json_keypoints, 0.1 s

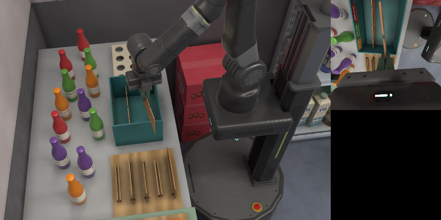R 414 38 225, 0 1 -100, -99 -17 0, 2. Base. Camera 453 873 1238, -8 -60 -79, -99 14 0
{"arm": {"points": [413.8, 36.7, 345.2, 425.1, 39.6, 225.3, 403.1, 35.9, 225.2]}, "base": [0.0, 0.0, 0.000]}

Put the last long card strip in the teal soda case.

{"arm": {"points": [418.7, -12.1, 349.0, 428.8, -10.1, 229.0, 408.8, -14.1, 229.0]}, "base": [-0.2, -0.1, 0.000]}
